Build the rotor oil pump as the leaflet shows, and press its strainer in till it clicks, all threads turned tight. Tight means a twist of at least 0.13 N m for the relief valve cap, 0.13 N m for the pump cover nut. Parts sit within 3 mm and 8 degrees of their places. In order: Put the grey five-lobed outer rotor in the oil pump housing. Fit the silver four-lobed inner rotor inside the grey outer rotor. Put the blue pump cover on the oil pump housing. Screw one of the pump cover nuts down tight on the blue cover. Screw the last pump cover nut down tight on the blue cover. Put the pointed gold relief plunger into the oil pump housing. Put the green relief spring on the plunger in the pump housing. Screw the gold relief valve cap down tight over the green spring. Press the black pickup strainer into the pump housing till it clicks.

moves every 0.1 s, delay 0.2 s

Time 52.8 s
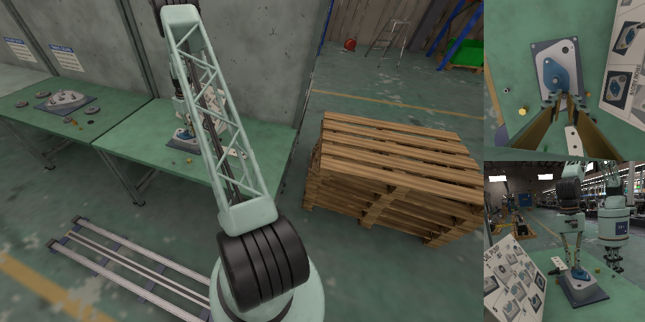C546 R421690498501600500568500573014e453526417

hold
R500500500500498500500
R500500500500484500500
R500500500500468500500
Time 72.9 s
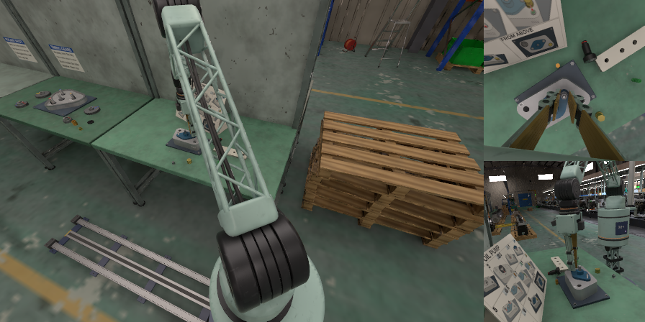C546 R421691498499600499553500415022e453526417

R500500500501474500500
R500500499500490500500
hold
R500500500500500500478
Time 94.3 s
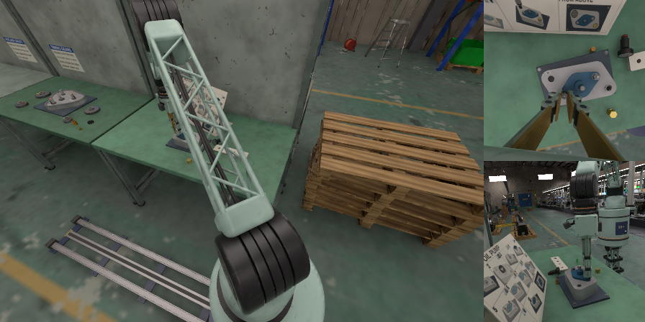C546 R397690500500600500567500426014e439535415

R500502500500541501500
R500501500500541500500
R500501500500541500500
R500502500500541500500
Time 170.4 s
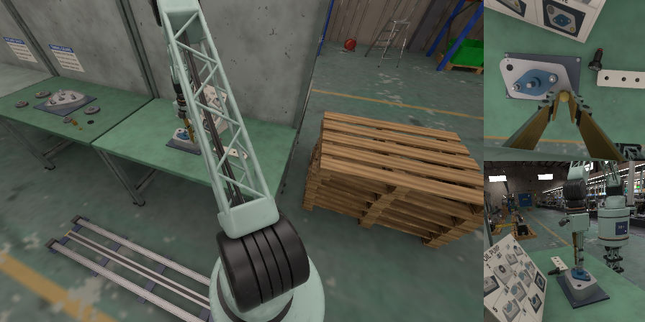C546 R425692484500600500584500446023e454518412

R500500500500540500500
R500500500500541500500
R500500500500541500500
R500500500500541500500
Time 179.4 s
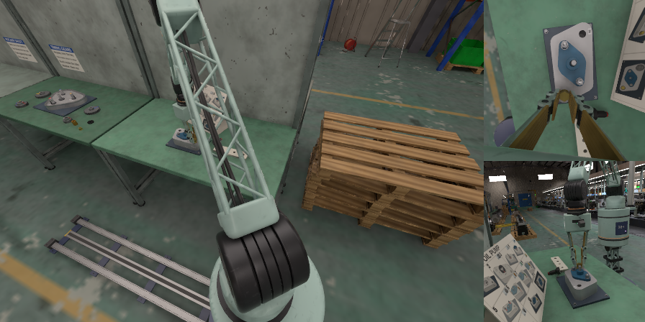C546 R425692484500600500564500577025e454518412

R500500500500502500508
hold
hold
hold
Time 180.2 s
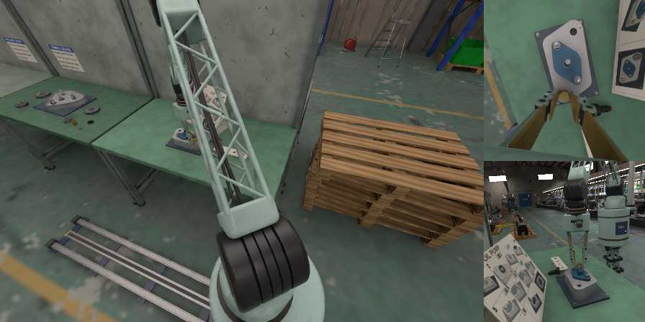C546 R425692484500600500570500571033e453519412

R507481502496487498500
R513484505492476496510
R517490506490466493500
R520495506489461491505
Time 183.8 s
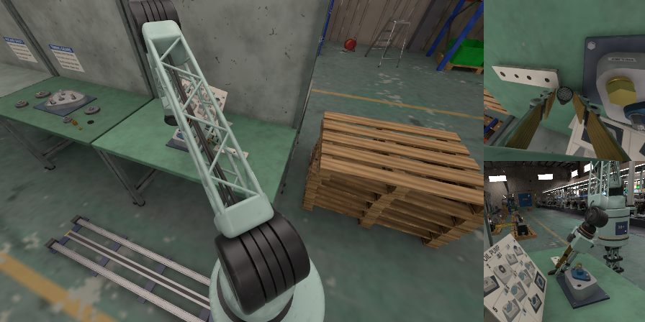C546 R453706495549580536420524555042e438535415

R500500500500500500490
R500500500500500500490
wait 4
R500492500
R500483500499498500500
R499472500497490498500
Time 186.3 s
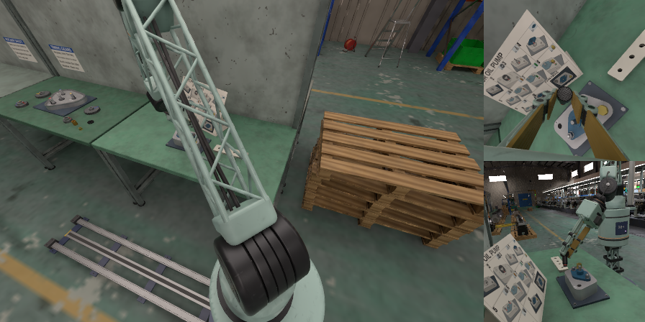C546 R423673503518576563531556423040e438508397

R469500508498460477500
R468502508499460477500
R468505508500462477500
R471512508501469482500
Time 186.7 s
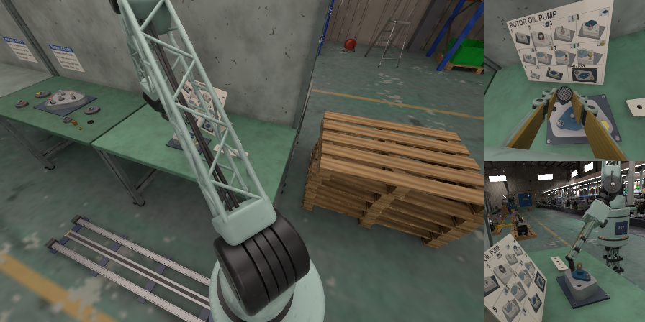C546 R407672507505575566589526464040e435510397

R476518507501478487500
R486518505500488493500
R495515502
R500507500500499501500
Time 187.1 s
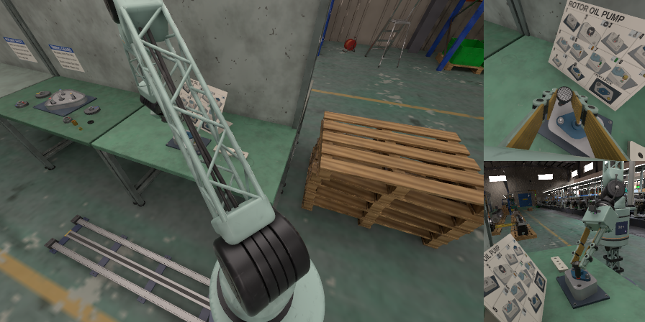C546 R396677510498575567600502501040e432515399

hold
hold
hold
R501503502
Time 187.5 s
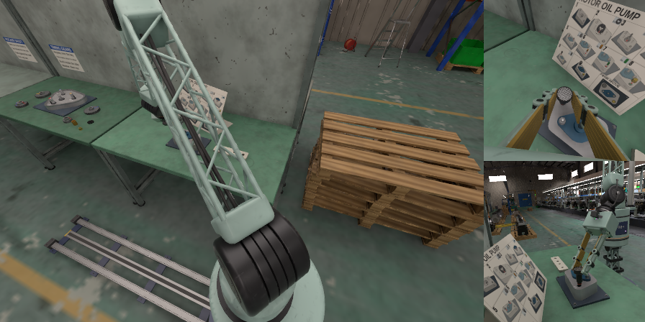C546 R395681510496575566600500505040e432518401

R501507502
R500509502
R500508501
R500507500501500500500
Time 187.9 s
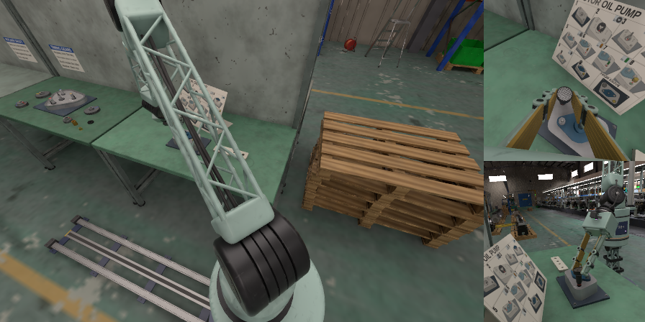C546 R395683510497575566600500505040e431519402

R500507500
hold
hold
R500506500
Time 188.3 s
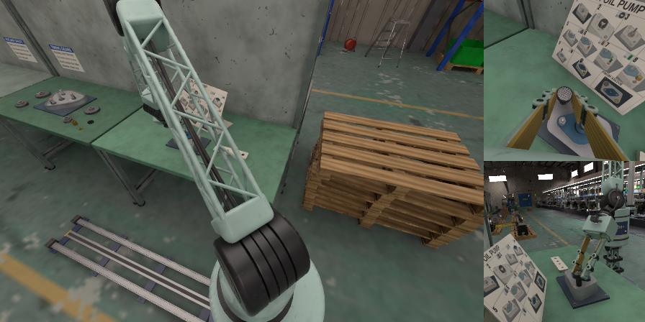C546 R395685511496574567600500505040e430522403

R500510500
R500513500
R500515501
R500516501
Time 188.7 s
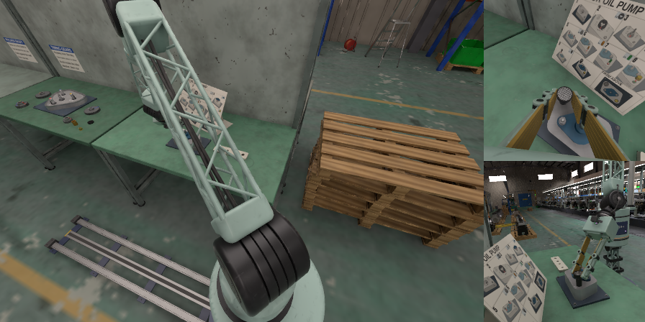C546 R395686511496573568600500505040e430522403

hold
hold
R501511501
R500506501
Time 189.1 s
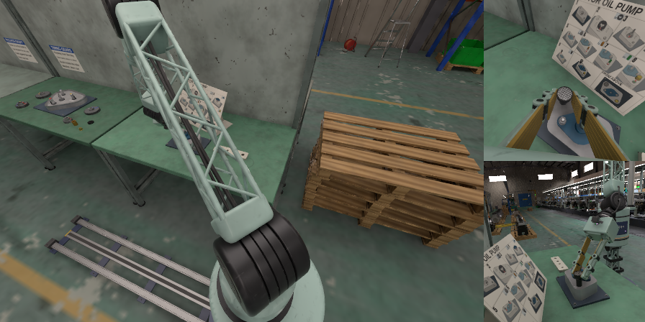C546 R395686511496572569600500505040e429523403

R500502501
R500498501
R500497501
hold
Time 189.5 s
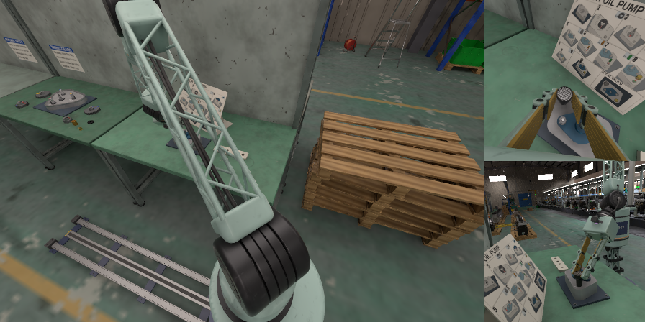C546 R395686510497574567600500505040e430522403

hold
R500499501500499500517
R500500501
hold
hold
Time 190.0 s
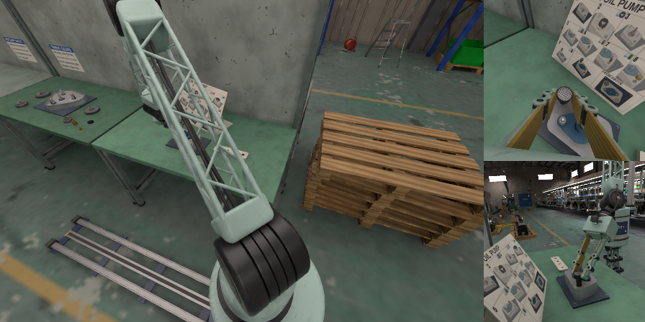C546 R395686511496574567600500505045e431521403

hold
R500494498
R500487496
R501477494
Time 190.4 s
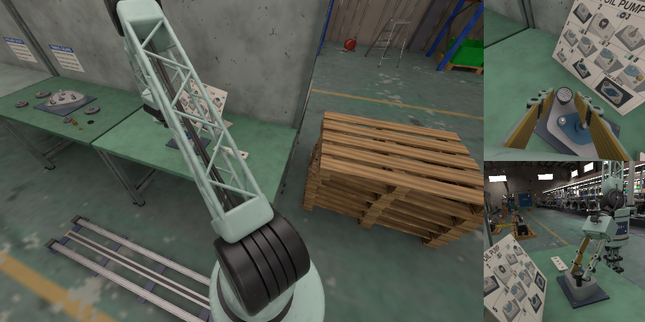C546 R395686511496574567600500506057e431521403

R501471492
R501465487
R501462484
R501466484
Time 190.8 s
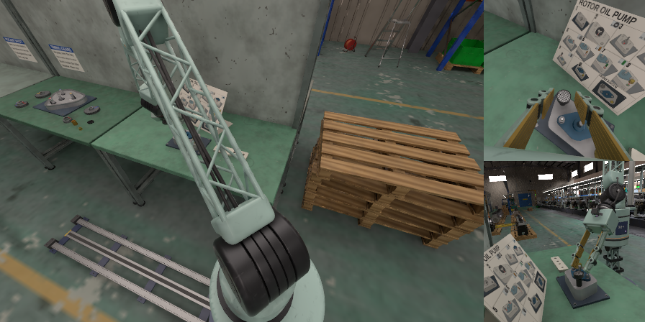C546 R396675507496574567600500506057e433510396

R501473487
R500482491
R500488495
R500495498
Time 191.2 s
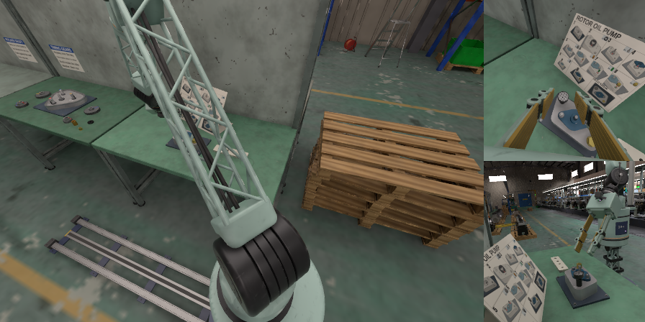C546 R396662502496574567600501506057e436501390

hold
hold
hold
hold
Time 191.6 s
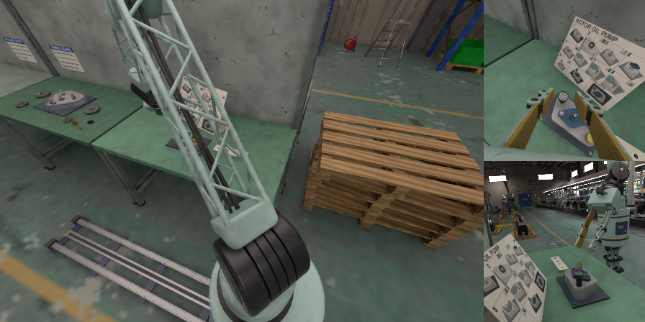C546 R396659500496574567600500506057e436499388

hold
hold
hold
hold
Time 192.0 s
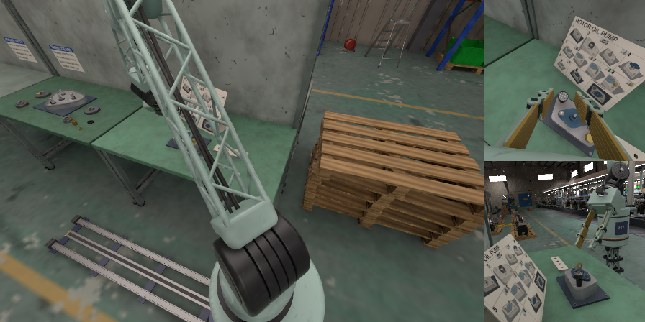C546 R396659500496574567600500506057e436499388

hold
hold
hold
hold
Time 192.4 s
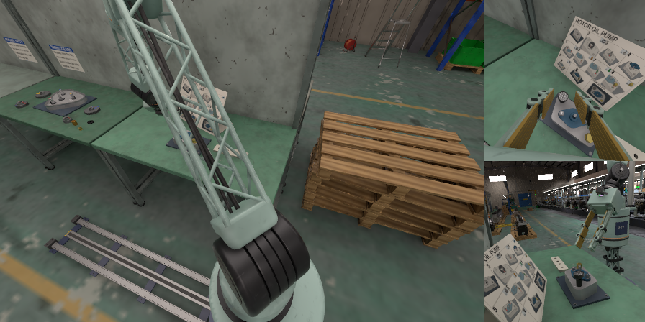C546 R396659500496574567600500506057e436499388

done
